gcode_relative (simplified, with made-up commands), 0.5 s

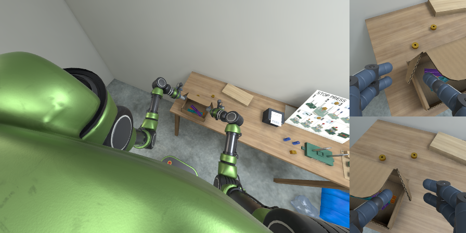R 604 -17 180, 70 21 -68, 40 -91 13, 45, tips 0 -32 146, 12 31 147, -12 31 146. L 604 241 182, 68 -23 -70, -41 -91 -10, 45, tips 0 32 146, 12 -31 146, -12 -31 146. Base. Camera 87 30 919, 38 21 -90, 48 -88 0

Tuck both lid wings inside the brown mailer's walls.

T1 G91 G1 X-1.3 Y0.9 Z-4.9 A0.2 B-1.9 C0.0 S45.6
T2 G91 G1 X-1.7 Y-2.3 Z-5.0 A0.0 B-2.2 C0.3 S45.5
